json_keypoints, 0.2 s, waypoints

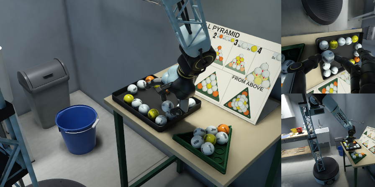R 394 -401 102, 14 40 -91, 32 85 42, 36, tips 0 -31 176, 30 98 175, 0 28 178, -30 101 174. Camera -353 -852 736, 66 51 -56, 59 -80 -3
{"arm": {"points": [376.9, -449.3, 211.2, 384.5, -425.0, 90.6, 402.6, -377.7, 114.3], "thumb": [0.0, -30.8, 175.6], "index": [30.3, 97.9, 175.0], "middle": [0.0, 28.4, 177.6], "ring": [-30.3, 100.5, 174.2]}}

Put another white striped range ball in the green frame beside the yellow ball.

{"arm": {"points": [361.7, -501.2, 210.0, 374.7, -469.0, 93.3, 395.4, -438.6, 111.2], "thumb": [0.0, -23.5, 173.6], "index": [30.3, 94.7, 176.6], "middle": [0.0, 16.9, 174.3], "ring": [-30.3, 98.8, 175.0]}}
